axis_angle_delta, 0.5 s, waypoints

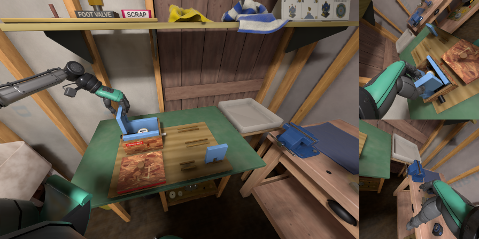R 397 -417 275, 0 0 -100, 100 0 0, 96, tips 15 -12 123, 21 106 124, 4 106 125, -13 107 122, -28 104 102. L 421 465 246, 7 7 -99, -53 85 3, 14, tips 15 -31 124, 21 -60 125, 5 -61 125, -13 -60 121, -28 -58 110. Base. Camera 91 32 571, 73 29 -62, 36 -93 -1

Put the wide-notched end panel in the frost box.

right position: 0.0 0.0 0.0
left position: 0.0 0.0 -1.8; rotation: -0.36 0.93 -0.09 0.7; gripper: 0.0; thumb: -0.1 -1.1 -0.3; index: -0.1 0.6 -0.2; middle: 0.0 0.3 -0.1; ring: 0.0 0.2 -0.1; little: 0.0 0.0 0.0
base: 0.0 0.0 0.0
